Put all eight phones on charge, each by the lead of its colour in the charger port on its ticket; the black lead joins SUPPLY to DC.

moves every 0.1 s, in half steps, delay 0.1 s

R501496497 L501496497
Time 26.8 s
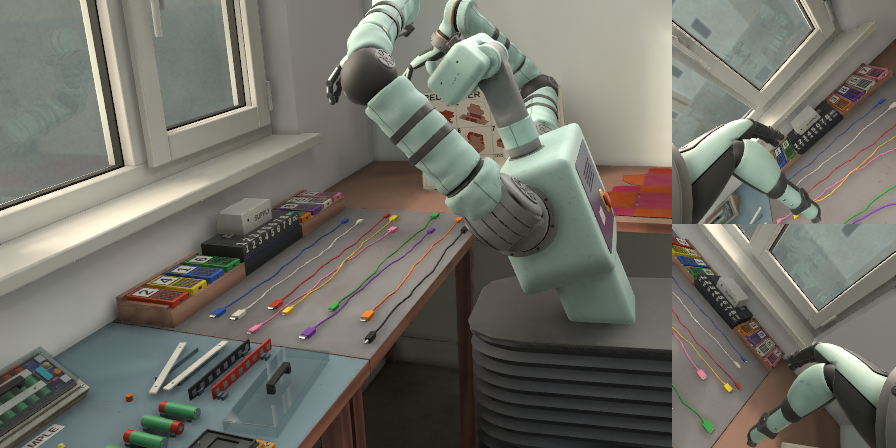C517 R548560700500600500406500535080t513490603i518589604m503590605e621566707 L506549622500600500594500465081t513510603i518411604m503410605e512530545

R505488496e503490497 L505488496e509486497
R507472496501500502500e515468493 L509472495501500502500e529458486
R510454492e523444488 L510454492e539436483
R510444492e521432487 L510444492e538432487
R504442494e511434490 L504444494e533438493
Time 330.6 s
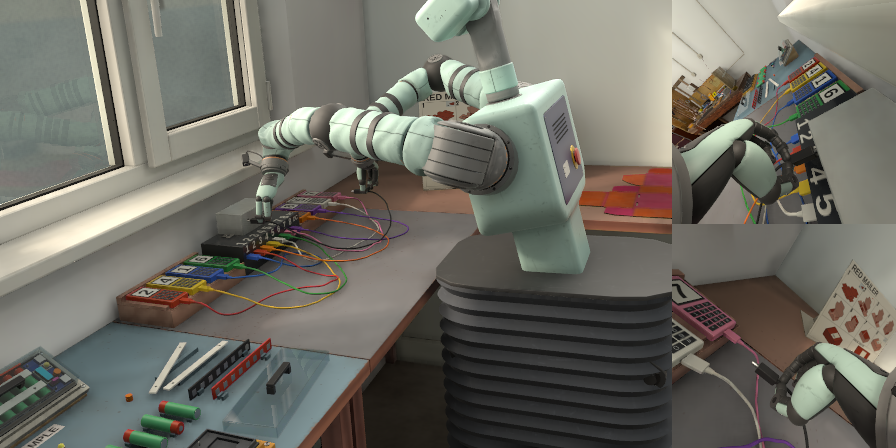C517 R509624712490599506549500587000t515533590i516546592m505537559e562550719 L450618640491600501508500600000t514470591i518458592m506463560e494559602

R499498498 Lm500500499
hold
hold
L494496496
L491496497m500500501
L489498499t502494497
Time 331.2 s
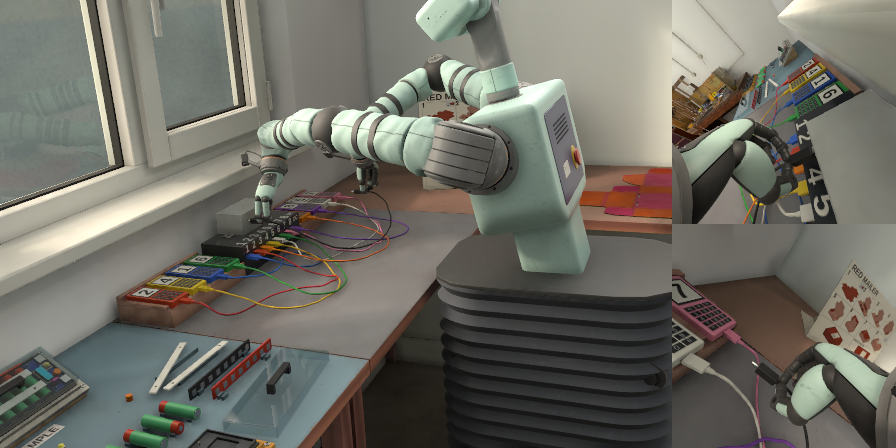C517 R509624712490599506549500587000t515533590i516546592m505537559e562550719 L449618641491600501508500600000t513470591i518458592m506463559e495560603

L489498499i500506496
L491496497e523544520
Lt503493496i501508495m500500499e517534513
L496498495
Lt504492496i502509494
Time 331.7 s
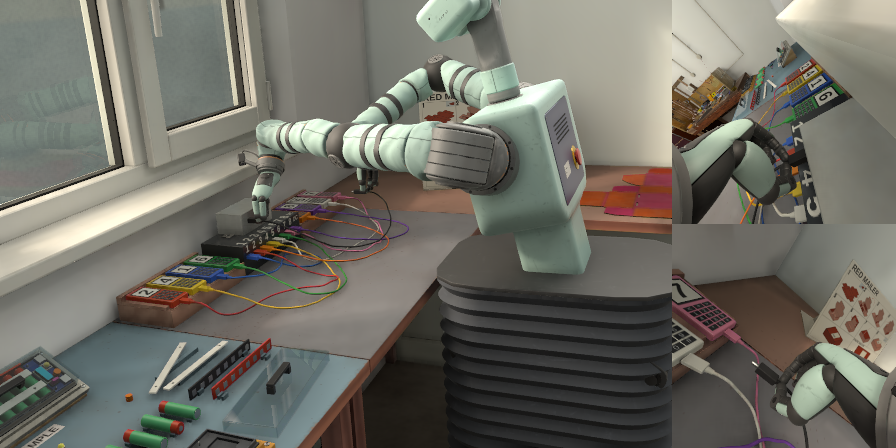C517 R509624712490599506549500587000t515533590i516546592m505537559e561551719 L448618642491600501509500600000t512469591i516457592m506463559e501570608

hold
L501496491500500500500t504491495i502510493
hold
Lt504490495i502511493m500500499
L501498491t503494496i501506495m499500500e485480488
L503498491t503501499i500496499m500500502e473462477
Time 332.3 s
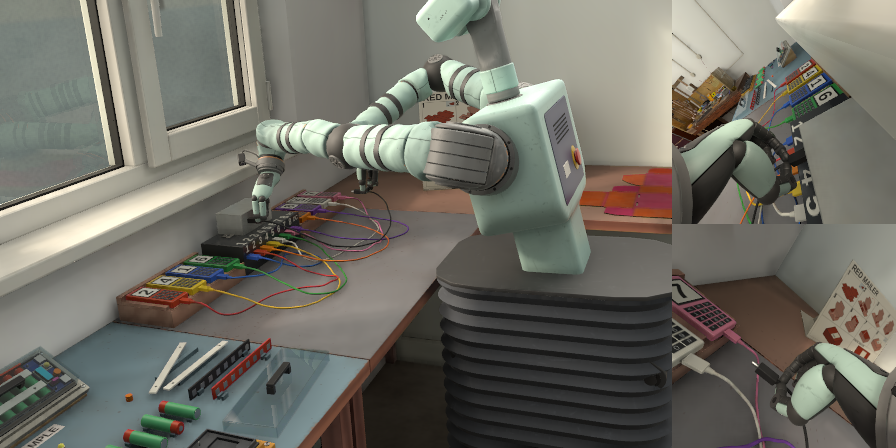C517 R509624712490599506549500587000t515533590i516546592m505537559e562550719 L448618642490600501509500600000t512469591i516457592m506463559e501570608

L505496490t503507501i499489500m500501503e480470484
Li498488500
Lt502507501i498490501m500500502
L506490492t503506500i499496500
L513472489t501502499
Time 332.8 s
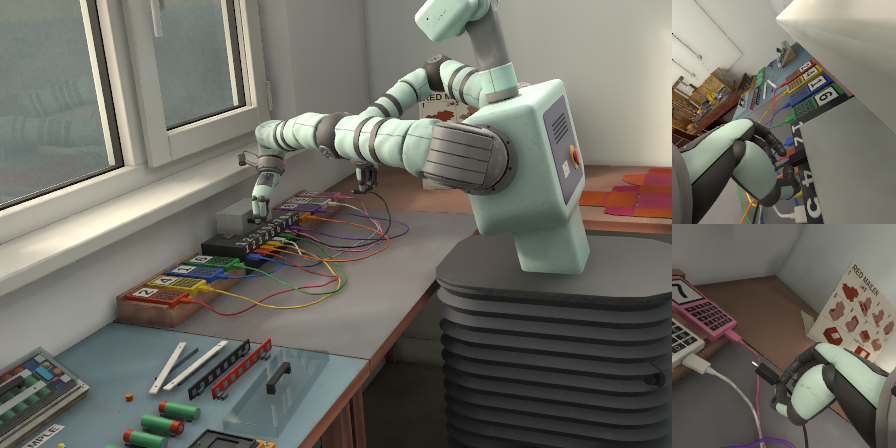C517 R509624712490599506549500587000t515533590i516546592m505537559e562550719 L448618642490600501509500600008t514475591i515446592m506464562e497564605

R498496494 L521456480
R491496480 L527460455500498500500t499498500
R483496463 L533472430500494500500
R473498452500498500500 L536488412501492502500
R469500447 L534500402501490502500
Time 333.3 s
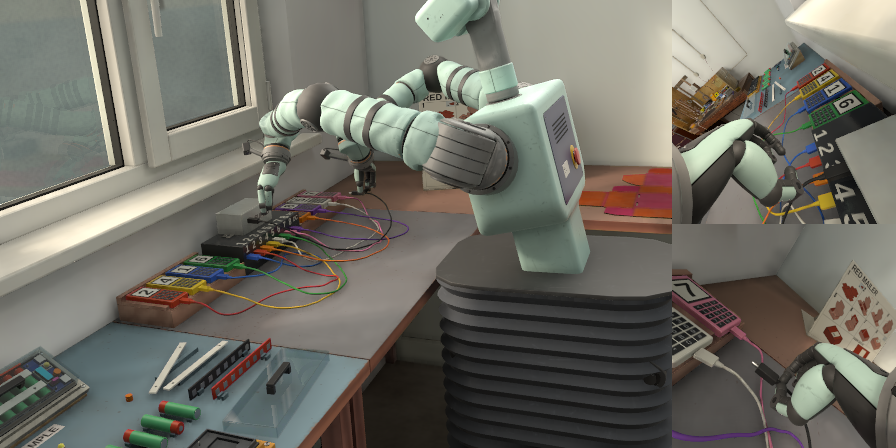C517 R506624707490599506549500587000t515533590i516546592m505537559e556551716 L454609631489599501506500600010t514476590i514445592m505464562e486543586

R469500447501500502500 L534506400500490500500
R471500446 L534508402500490500500
R471500444501498502500 L534506402498488501500e472498412
R471498444 L534506400498488501500
R469498447 L534508400498490501500
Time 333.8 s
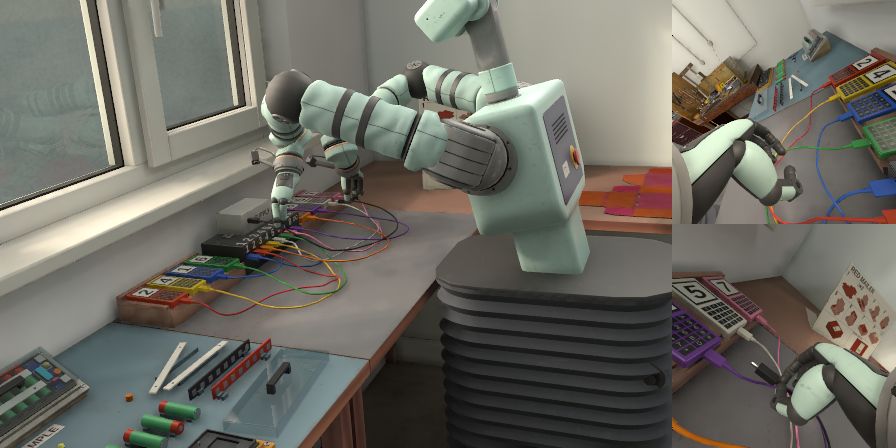C517 R498625694490599506548500588000t515533590i516546592m505537559e546552709 L462611607486599501498499600009t514476591i514445592m505464562e478538565

R469500447 L532508402498490501500
R469500445501500502500 L532508402498490501500
R469500447 L534508402498490501500
R470500449499498503500 L534508402496490501500
R471502451 L532506407496490501500
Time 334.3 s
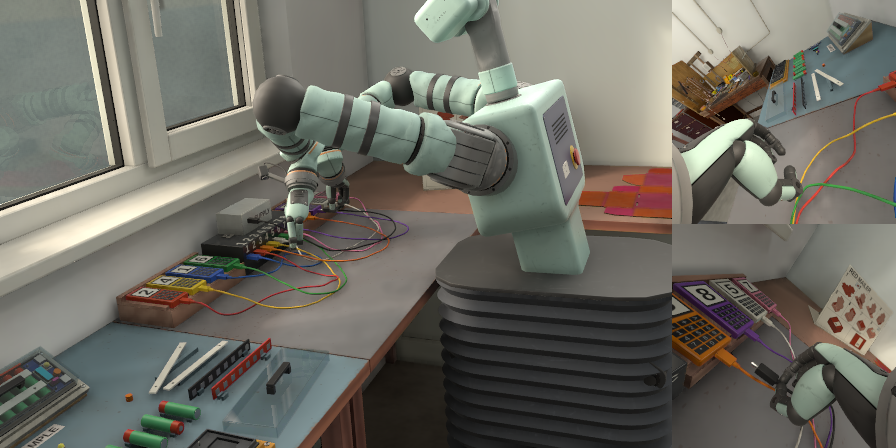C517 R489626679489599507548499588000t515533590i516546592m505537559e535554697 L471614580484599500490498599009t514476591i514445592m505464562e476538540

R469508458501498502500 L529506416498490501500
R468514467e473528458 L525506430498492501500
R470520487 L515502457498494501500
R476524504 L508498485
R486518509
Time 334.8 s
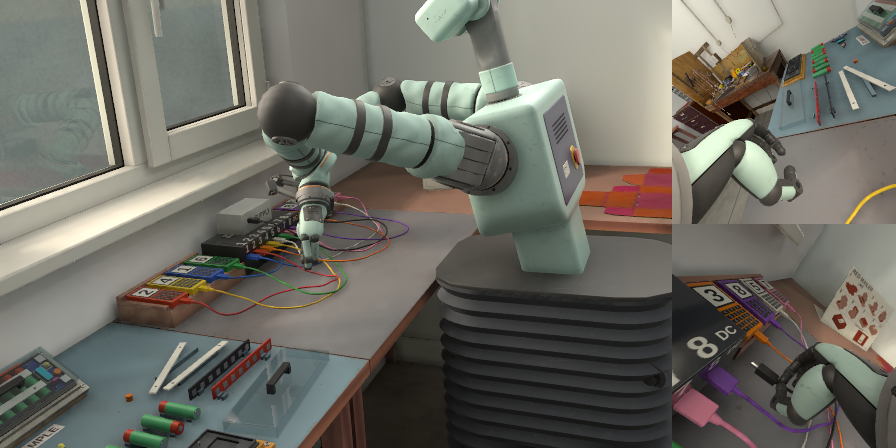C517 R480630669489599507547499588000t515533590i516546592m505537559e528559687 L477616560483599498482499598009t514476591i514445592m505464562e481538522

R494506506 L503496501
hold
hold
hold
R503498501 L503498501
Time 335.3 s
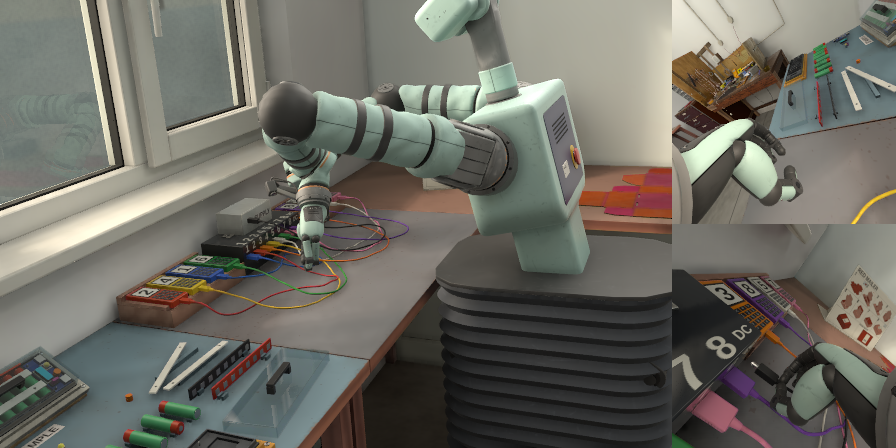C517 R477633670488599507547500588000t515533590i516546592m505537559e527562686 L477616560483599497482500598009t514476591i514445592m505464562e481538522

hold
hold
R505496503 L503496503
L504496505
R503498503
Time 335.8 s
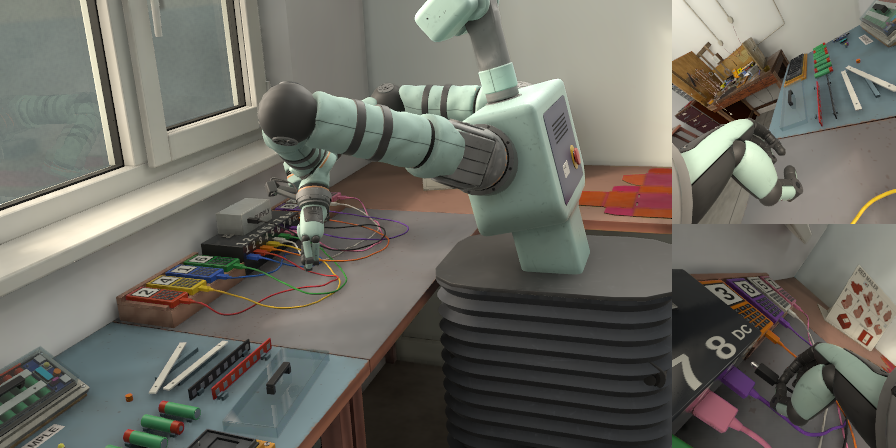C517 R477633670488599507547500588000t515533590i516546592m505537559e527562686 L477616560483599497482500598009t514476591i514445592m505464562e481538522

hold
hold
hold
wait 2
R496496501502500506500
R491494503506500511500
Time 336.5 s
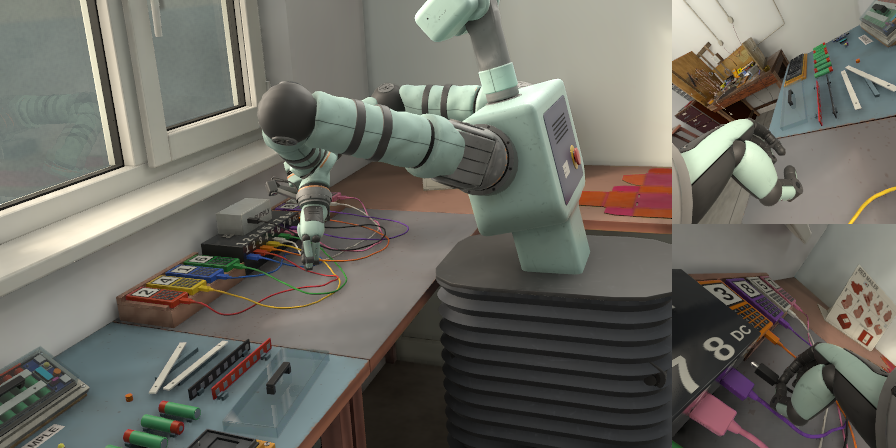C517 R477633671487599507547500588000t515533590i516546592m505537559e527562686 L477616560483599497482500598009t514476591i514445592m505464562e480538522

R491496503
R493496504
R495496504
R495496504
hold
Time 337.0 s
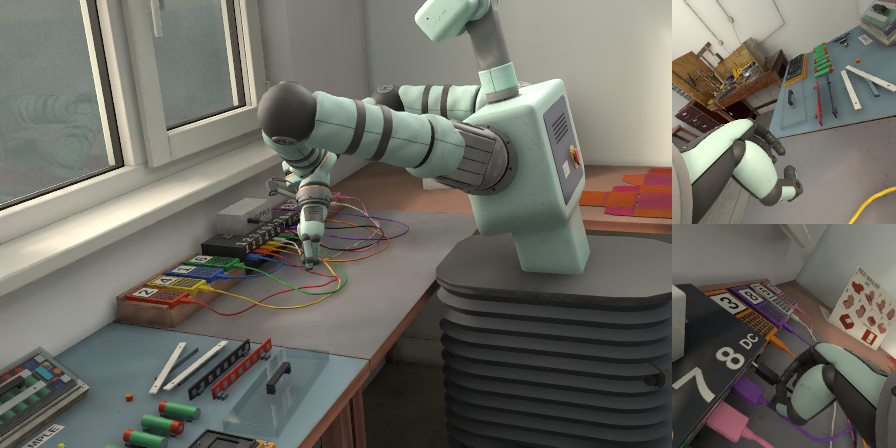C517 R474632672484598509547500588000t515533590i516546592m505537559e527562685 L477616560483599497482500598009t514476591i514445592m505464562e480538522

Rt501504498
hold
Rt501505497i501495497m500500499
hold
Rt501506497i501494497
Rt501507497
Rt501507496i501493496
R501498502t502508496i502492496
R497498505t502509495i502492495
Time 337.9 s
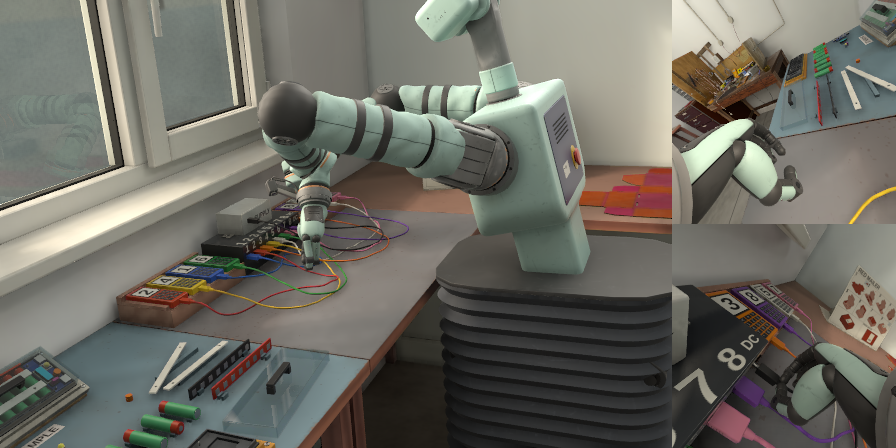C517 R474632672484598509547500588000t514533590i516546591m505537558e527562685 L477616560483599497482500598009t514476591i514445592m505464562e480538522

R492496507i502491495
R490496508t502510495i500490494
R488496508t502510494
R485498507t504511493i502489493
R485498507
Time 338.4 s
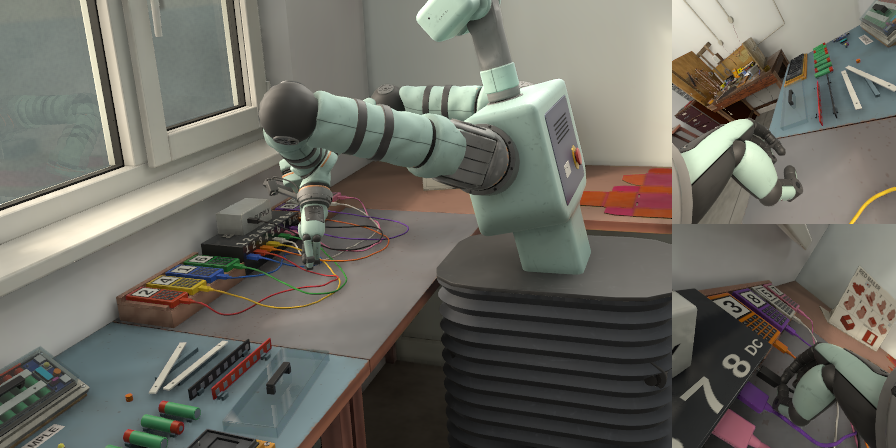C517 R473632673484598509547500588000t512534590i516546592m505537558e526562684 L477615560483599497482500598009t514476591i514445592m505464562e480538523

Rt505512493i503488493m500500499
hold
Rt505513492i503487492
hold
Rt505514491i503486491
hold
Rt505515490i503485490m500500499
hold
Rt505516490i503485489 Lt500504500i500497500
R499498503t504507495i502493494m500500501 Lt499509500i499491500
R503498501t501491501i498510500m500500502 Lt498514501i498486500
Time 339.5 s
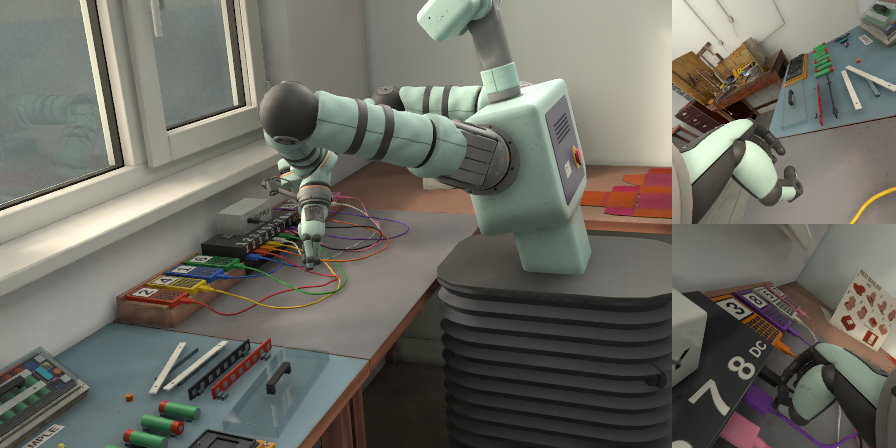C517 R472632673484598509547500588000t512534590i516546592m506537557e526563683 L477616560483599497482500598012t514477591i514443592m505464562e480538523

R503498501t500477501i498522500m500500505 Lt498512501
R503496501t498475502i496524500m500500505 Lt499507500
Rt499476500i497517499
R505494496t499481498i498507499
R511478494t499485498i499501500
